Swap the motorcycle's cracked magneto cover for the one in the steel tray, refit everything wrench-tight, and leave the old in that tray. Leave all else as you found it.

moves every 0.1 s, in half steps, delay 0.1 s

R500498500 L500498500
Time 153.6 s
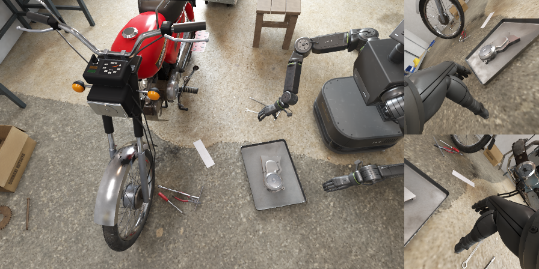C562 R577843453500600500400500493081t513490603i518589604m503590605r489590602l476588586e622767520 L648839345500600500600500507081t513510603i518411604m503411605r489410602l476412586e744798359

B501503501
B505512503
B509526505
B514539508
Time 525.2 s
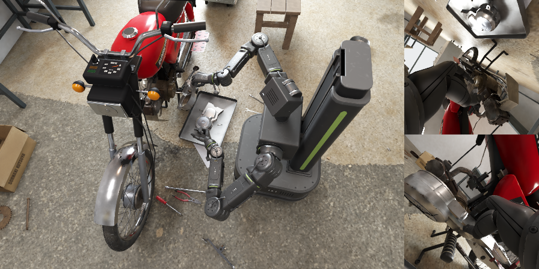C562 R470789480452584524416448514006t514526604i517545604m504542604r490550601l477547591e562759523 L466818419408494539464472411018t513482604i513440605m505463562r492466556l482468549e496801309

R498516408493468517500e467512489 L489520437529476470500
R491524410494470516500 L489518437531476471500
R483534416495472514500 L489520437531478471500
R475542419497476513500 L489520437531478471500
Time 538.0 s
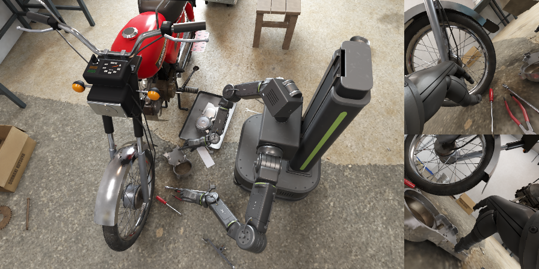C562 R448863414430571492431430482060t513490603i513589604m505536563r492533558l482532552e524810480 L452842338454588515583548473018t513482604i513440605m505463562r492466556l482468549e529773274

Re510512501
Re520522502
R505498504t500503501i500490502e530528508
R518496519506492500500t500508501i500485502e535516530
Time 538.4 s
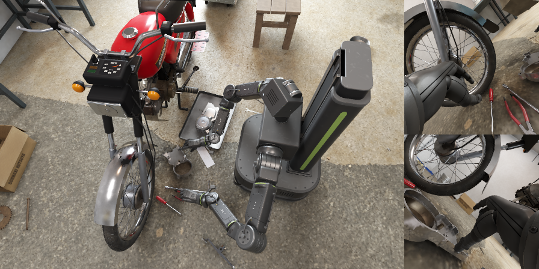C562 R448863414430571492430430482060t513490603i513588604m505536563r492534556l482532550e525811480 L452842338454588515583548473018t513482604i513440605m505463562r492466556l482468549e529773274

R535496536511484496500t500511501i500483501
R555494556517474493500t500512500i500487500
R567494566521468492500t500511500i500488500
R570496569524464491500t500512500i500488500
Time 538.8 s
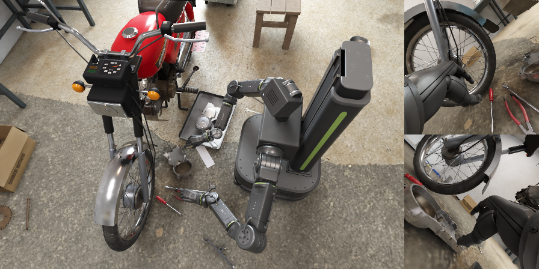C562 R454863420433574490431434471038t513502605i513569605m505536563r492534556l482532550e531811488 L452842338454588515583548473018t513482604i513440605m505463562r492466556l482468549e529773274

R567500566524462491500t500512500i500488500e537440583 L500500506500502500500
R561504561525462490500t500510500i500495500 L501504523497508497500
R556506557523460489500t500510500i500496500 L501508544494516495500
R553508552523460489500t500506500i500499500 L502514568491524492500
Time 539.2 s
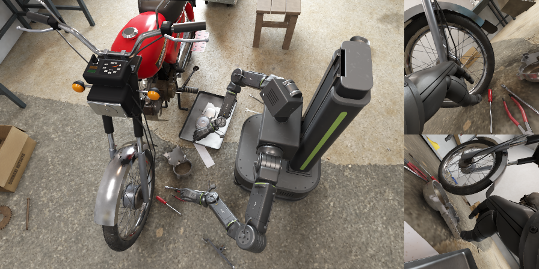C562 R465863431439579487437443448019t513515605i513558605m505536563r492534556l482532550e537802502 L452842339455588516583547470018t513482604i513440605m505463562r492466556l482468549e529774274

R550510549523462489500t501512497i502484495m500500498r500500499l500500499 L501516586491532492500
R549512548525462490500t499501500i499499500m500500499r499500500 L501518596489536491500
R548512545525462490500t500507499i500495499r500500499 L501518602489538491500
R548512545525462490500t502522492i503483492m500500499r500500498l500501498 L501520602489538491500
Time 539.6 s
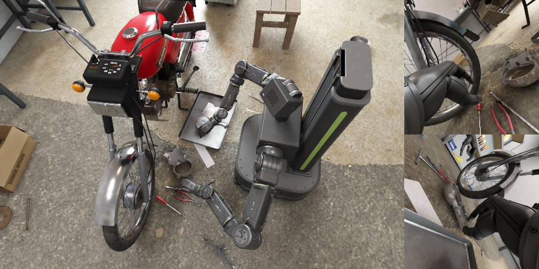C562 R474865439447584486448455427008t513523604i514551604m505536562r491534555l482533550e543795510 L453846354463591518579541454018t513482604i513440605m505463562r492466556l482468549e526784277

R547512544523462489500t500500501i499504501m500500501r500500501l501500500 L503520603489538491500
R547512544523462489500r500500501 L502520600488538489500
R547512544523462489500t499490503l500500501e558512519 L503518603488538489500
R547512546526464488500e559516515 L501518602488538489500
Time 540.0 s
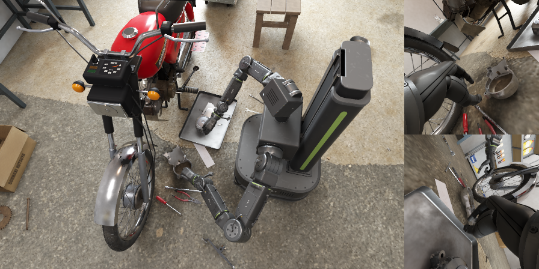C562 R482867446455589487464469412006t513526604i513552605m505536562r492534555l482533550e550792515 L453850371473594519569532435018t513482604i513440605m505463562r492466556l482468549e517793284

R547512546525462490500e548508512 L501520602488538489500
R548510545525462490500e533498511 L502520600488538489500
R547512544525462490500 L502520600488536489500
R548516545525464490500 L502520600489536491500e423494584
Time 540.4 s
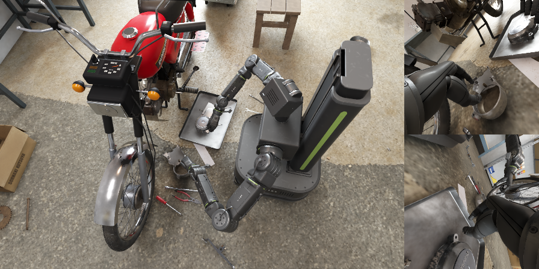C562 R491869454463592492483485403010t513523605i513555605m505536563r492534555l482533550e559793518 L454853388483597517554523419018t513482604i513440605m505463562r492466556l482468549e505796295

R547524549523466489500 L501520602489536491500e427492593
R543534554518472492500 L501520602489538491500e429486600
R533542553514478493500 L501518599489536491500
R526548549 L501514584491530492500
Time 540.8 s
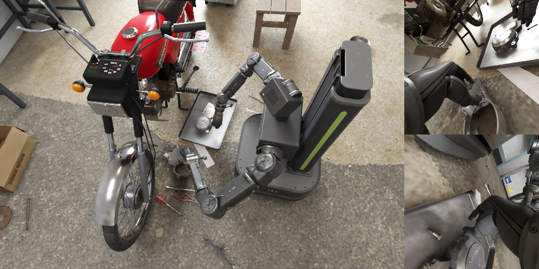C562 R498873462468595497500497400010t513523605i513555605m505536563r492534555l482533550e561791519 L454857403491599514539516409018t513482604i513440605m505463562r492466556l482468549e492795310

R518550543 L503510564492522493500
R514542536 L502506537
R509532526 L501502517498506499500
R505518515
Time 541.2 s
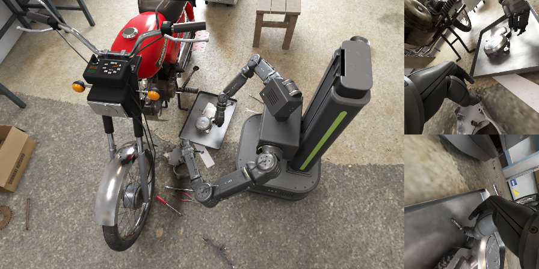C562 R502882470470595498505500400010t513523605i513555605m505536563r492534555l482533550e563794519 L454859416497600510525510404018t513482604i513440605m505463562r492466556l482468549e485794323

hold
hold
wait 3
R502502501
R504506501500502500500
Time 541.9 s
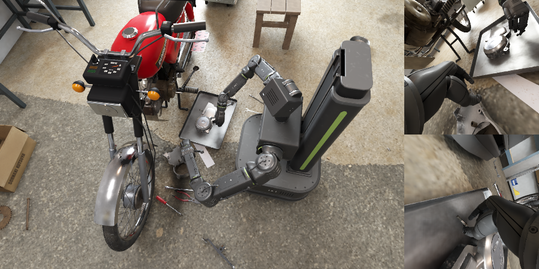C562 R502884471470595498505500400010t513523605i513555605m505536563r492534555l482533550e563795518 L454859416497599510525510404018t513482604i513440605m505463562r492466556l482468549e485794324

R504510501
R504510501
R503510500
R503508500
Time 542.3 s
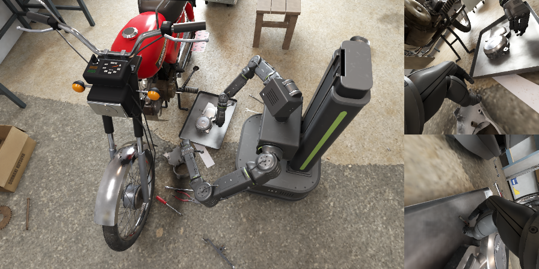C562 R502885472470595499504500400010t513523605i513555605m505536563r492534555l482533550e564795518 L454859416497599510525510404018t513482604i513440605m505463562r492466556l482468549e485794324

R501508498
R500498500
hold
Ri500501500
Rt500499500
hold
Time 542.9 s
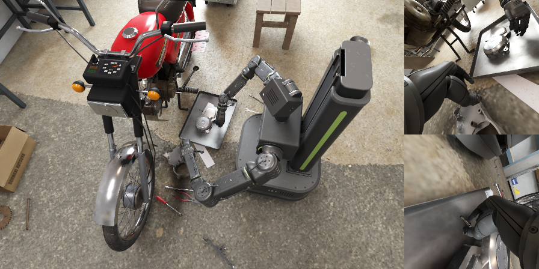C562 R503886472470595499504500400011t512523605i513555605m505536563r492534555l482533550e564796518 L454859416497599510525510404018t513482604i513440605m505463562r492466556l482468549e485794324

hold
R501502498
R503504500500502500500
R503504500
Rt501501500
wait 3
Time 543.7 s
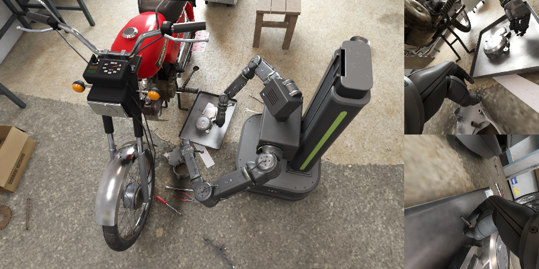C562 R503886472470595499503500400011t512523604i512555605m505536563r492534555l482533550e564796518 L454859416497599510525510404018t513482604i513440605m505463562r492466556l482468549e485794324

R501502498t501505500i501495500
hold
Rt501506500
Rt501505500i501494500
Rt501505500i501494500
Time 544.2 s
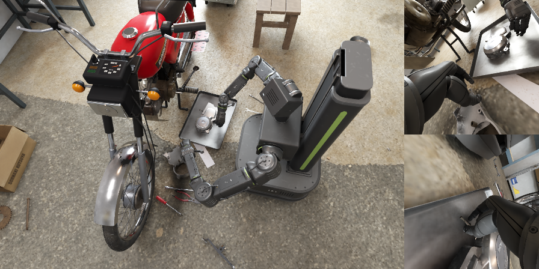C562 R503886471470595499503500400005t512527605i513553606m505536563r492534555l482533550e564796518 L454859416497599510525510404018t513482604i513440605m505463562r492466556l482468549e485794324

Rt500505500i501493500
Rt500505500i501491499
Rt499505500i501490499
Ri501492498
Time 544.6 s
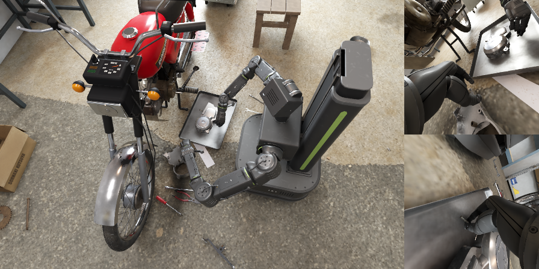C562 R503886471470595498503499400000t513532605i513550607m505536563r492534555l482533550e564796518 L454859416497599510525510404018t513482604i513440605m505463562r492466556l482468549e485794324

Rt501505498i502490497m500500499r500500499
Rt502508497i502490497m500500497r500500497l501500498
hold
R500500500i501493498m500500497
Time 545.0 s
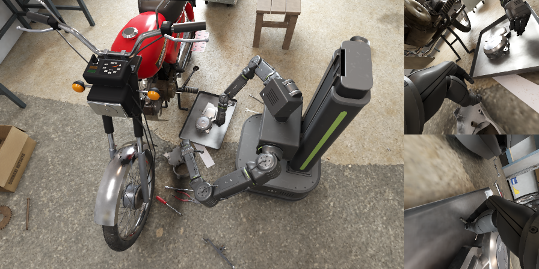C562 R503886471470595499503500400000t512533605i514545606m505536561r492534554l482533549e564796518 L454859416497599510525510404018t513482604i513440605m505463562r492466556l482468549e485794324

R500498500m500500497r500500498l500500498
R502494501
R502490501
R500490500t502508497i501494498m500500497r500500498l500501498
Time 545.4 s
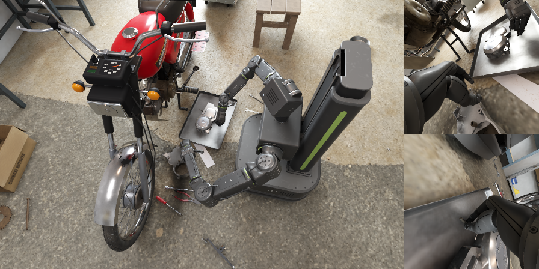C562 R503885471470595499503500400000t512533605i514545606m505536557r492533551l482533547e564796518 L454859416497599510525510404018t513482604i513440605m505463562r492466556l482468549e485794324

Rt502505498i500497499m500501498r500501498
Rt500504499i500495498m500501499r500501499l500501499
R500498500m500500501
Rl500500501
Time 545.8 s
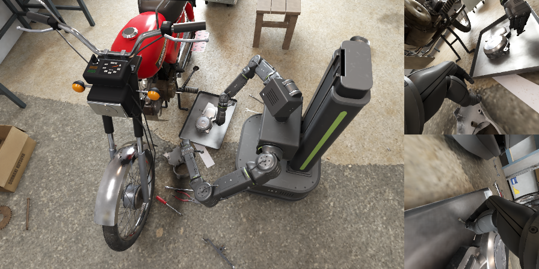C562 R503885471470595499503500400000t513535604i514542605m505537555r492534550l482534545e564795518 L454859416497599510525510404018t513482604i513440605m505463562r492466556l482468549e485794324

Rt501505499i500499500m500499503r500500502l501499502
Rt501505499i500501500m500500504r500500503l501499503
Ri500499500m500500504r500500504l500499503
Rt501508498i501495498m500500502r500500502l500500501
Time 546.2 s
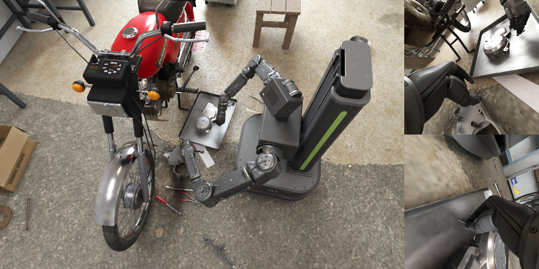C562 R503884471470595499503500400000t512534605i514543605m505536559r492534552l482533547e564795518 L454859416497599510525510404018t513482604i513440605m505463562r492466556l482468549e485794324

Rt501508498i501494498m500500499r499500500
Rt501509497i501492497m500500498r500500498l500500498
Rt502510497i502491497m500500497l500500498
Rt502506498i501494498r500500498
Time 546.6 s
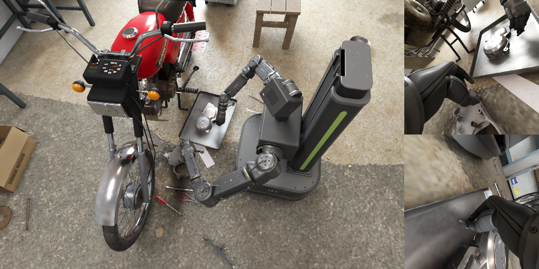C562 R503884471470595499503500400000t511536605i514544606m505537559r492534552l482533547e564795518 L454859416497599510525510404018t513482604i513440605m505463562r492466556l482468549e485794324

Rt501504498i501495498
Rt501503499i500496499m500500501r500501500l501500501
Ri500498499m500500502r500500501
Rt501503499i500499500m500500503r500500502l500500502
Rt501505498i500498499l500500501
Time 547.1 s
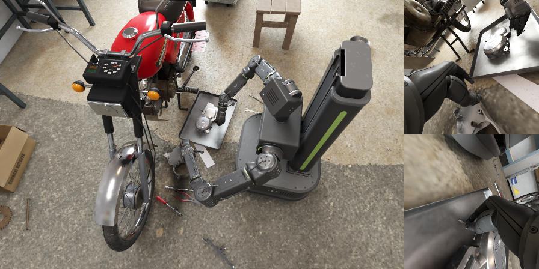C562 R503884471470595499503500400000t511534605i514542605m505536559r492534552l482533547e564795518 L454859416497599510525510404018t513482604i513440605m505463562r492466556l482468549e485794324

Ri501498499l500500501
Rt501506498i501496499m500500499
Rt501504499i501499500l500500499
R500498500l501500500
R504478501t501502499i500501500m500500501
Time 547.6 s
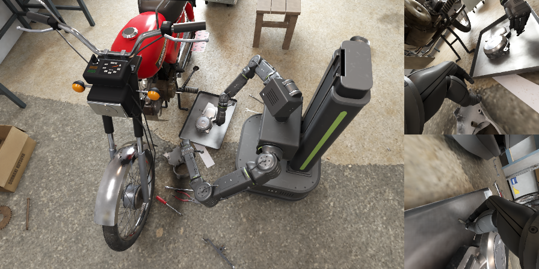C562 R503884471470595499503500400000t511534605i515542605m505536559r492534553l482533548e564795518 L454859416497599510525510404018t513482604i513440605m505463562r492466556l482468549e485794324

R511452502t501497499i499504500m500500502r500500501l500500501
R514446502t501493499i499508500m500500503r500500502l500500502
Rt501493500i499510500
R506486500i499507500
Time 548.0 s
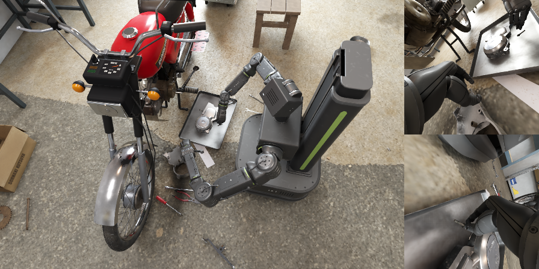C562 R504879472470595499503500400000t512532604i514545606m505536561r492534554l482533549e567791520 L454859416497599510525510404018t513482604i513440605m505463562r492466556l482468549e485794324

hold
R500498500i499501500
Rt500501500
Rt500501500
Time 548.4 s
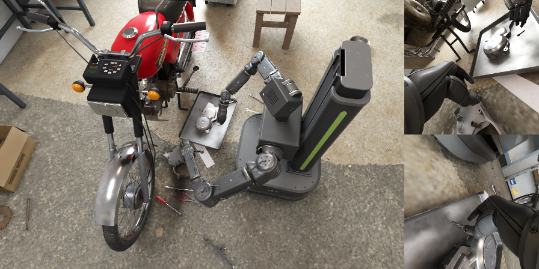C562 R505877472470595499503500400005t513527604i513552606m505536562r492534555l482533550e568790521 L454859416497599510525510404018t513482604i513440605m505463562r492466556l482468549e485794324

hold
Rt500498501i499503501
Rt500489502i499514502
Rt500475502i499527501
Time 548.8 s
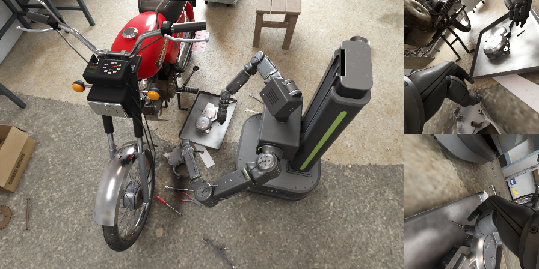C562 R505877472470595499503500400005t513527604i513552606m505536562r492534555l482533550e567790521 L454859416497599510525510404018t513482604i513440605m505463562r492466556l482468549e485794324

Rt500468499i500532497
Rt500472497i500525496
Ri501513496
hold
